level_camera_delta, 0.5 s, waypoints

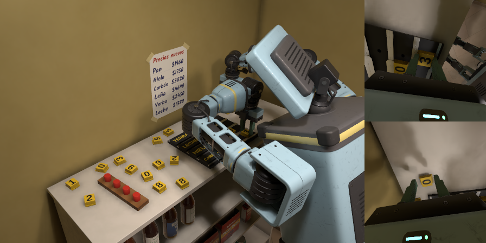R 229 704 1366, -1 100 0, 74 1 -67, 44. L 271 733 1123, 0 100 1, 69 0 -72, 33. Base. Camera 766, -1 52 85, 100 1 0

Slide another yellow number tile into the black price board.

R500500500 L476502478500500500492 B500500500
